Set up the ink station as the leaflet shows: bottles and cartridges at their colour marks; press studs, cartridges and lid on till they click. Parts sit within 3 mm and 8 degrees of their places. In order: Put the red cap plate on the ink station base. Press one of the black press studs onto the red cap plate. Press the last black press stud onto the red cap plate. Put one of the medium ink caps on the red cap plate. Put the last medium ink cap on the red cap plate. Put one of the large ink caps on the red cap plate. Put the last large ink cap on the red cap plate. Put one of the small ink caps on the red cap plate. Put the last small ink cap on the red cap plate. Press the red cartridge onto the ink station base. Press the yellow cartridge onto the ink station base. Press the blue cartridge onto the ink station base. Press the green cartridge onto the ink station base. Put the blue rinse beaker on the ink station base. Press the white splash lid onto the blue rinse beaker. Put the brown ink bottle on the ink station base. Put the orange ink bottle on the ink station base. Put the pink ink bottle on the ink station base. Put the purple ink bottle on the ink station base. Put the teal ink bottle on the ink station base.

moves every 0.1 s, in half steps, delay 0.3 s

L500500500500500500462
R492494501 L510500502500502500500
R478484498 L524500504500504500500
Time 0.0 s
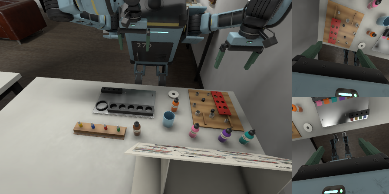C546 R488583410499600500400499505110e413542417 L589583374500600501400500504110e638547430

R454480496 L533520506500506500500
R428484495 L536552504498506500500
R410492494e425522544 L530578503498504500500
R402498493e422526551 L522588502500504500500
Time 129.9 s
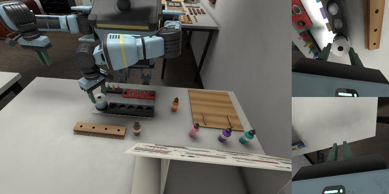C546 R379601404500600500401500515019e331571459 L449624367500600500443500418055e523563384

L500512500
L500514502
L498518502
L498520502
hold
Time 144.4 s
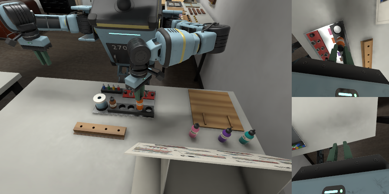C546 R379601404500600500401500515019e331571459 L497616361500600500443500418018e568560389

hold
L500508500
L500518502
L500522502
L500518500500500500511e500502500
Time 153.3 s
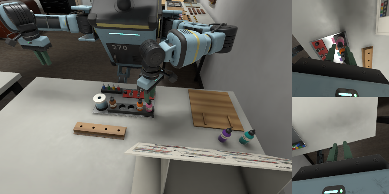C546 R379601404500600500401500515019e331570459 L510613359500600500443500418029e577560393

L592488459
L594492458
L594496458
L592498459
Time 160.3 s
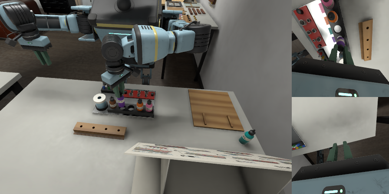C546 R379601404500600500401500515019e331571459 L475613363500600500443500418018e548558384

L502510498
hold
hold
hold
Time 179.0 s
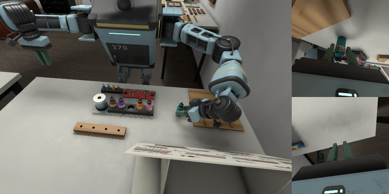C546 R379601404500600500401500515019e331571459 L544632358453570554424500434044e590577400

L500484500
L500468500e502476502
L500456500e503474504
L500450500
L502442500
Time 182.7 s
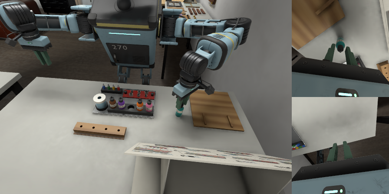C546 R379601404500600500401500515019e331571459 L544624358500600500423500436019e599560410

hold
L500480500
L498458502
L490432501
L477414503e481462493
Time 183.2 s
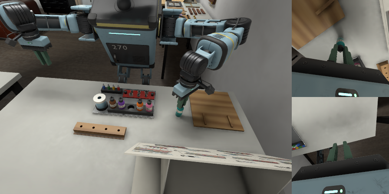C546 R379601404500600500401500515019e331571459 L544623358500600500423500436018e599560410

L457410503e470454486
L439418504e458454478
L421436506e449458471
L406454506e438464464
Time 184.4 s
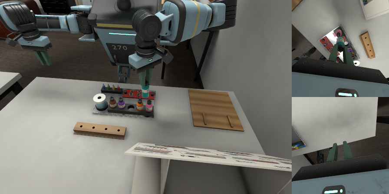C546 R379601404499600500401499515019e331571459 L495596361501600500423500436018e566541395

L480572501
L494552501e495518491
L498528502e500506498
hold
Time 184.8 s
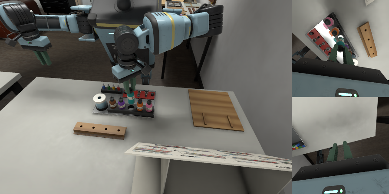C546 R379601404499600500401499515019e331571459 L486610361500600500423500436018e557547389

hold
hold
L500508498
L500516498
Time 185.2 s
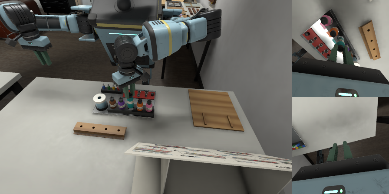C546 R379601404500600500401500515019e331571459 L486613362500600500423500436018e557548389

L500520498
L502516498
L502510500
hold
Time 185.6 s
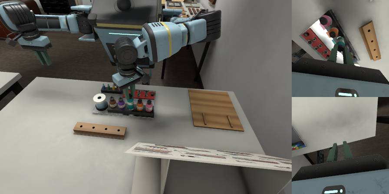C546 R379601404500600500401500515019e331571459 L486617361500600500423500436018e556549388

hold
hold
L500508500
L500518500
L500522500
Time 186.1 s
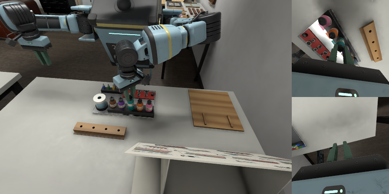C546 R379601404500600500401500515019e331571459 L486617361500600500423500436018e557550388

L500520500500500500511
L500512500
hold
hold
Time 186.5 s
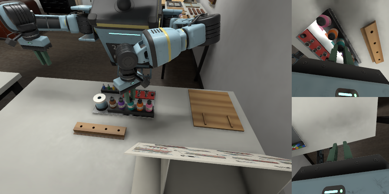C546 R379601404500600500401500515019e331571459 L486621361500600500423500436024e557552387

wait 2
L500488500
L500476500
L500466500
L500460502
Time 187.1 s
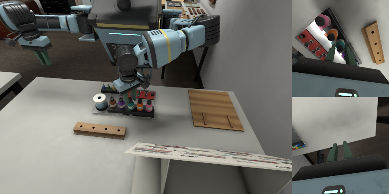C546 R379601404500600500401500515019e331571459 L486620361500600500423500436029e556552387

L504450502e503472510
L510440503e508466515
L525434509
L542432516
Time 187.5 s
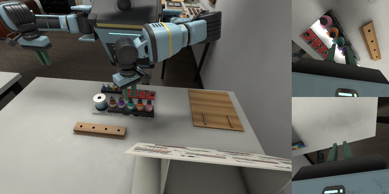C546 R379601404500600500401500515019e331571459 L487611362500600500423500436029e557548389

L562444522
L575464528
L579482530
L575494528e568500537
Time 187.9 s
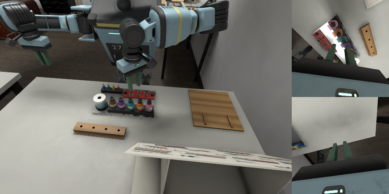C546 R379601404500600500401500515019e331571459 L497598366500600500423500436029e566542394

L558506522
L536512515
L517510506
hold
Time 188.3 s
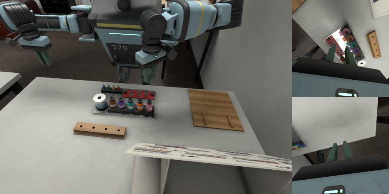C546 R379601404500600500401500515019e331571459 L510597371499600500423499436029e580542401

hold
hold
hold
hold
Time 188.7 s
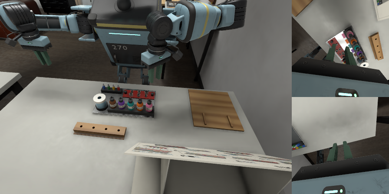C546 R379601404500600500401500515019e331571459 L512598372500600500423500436029e582543402

hold
hold
hold
hold
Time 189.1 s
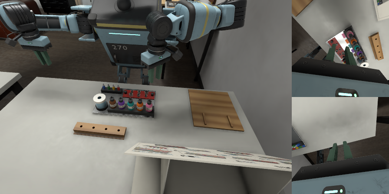C546 R379601404500600500401500515019e331571459 L512598372500600500423500436029e582543402

hold
hold
hold
hold
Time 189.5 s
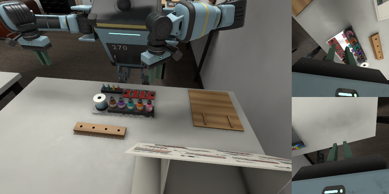C546 R379601404500600500401500515019e331571459 L512598372500600500423500436029e582543402

done
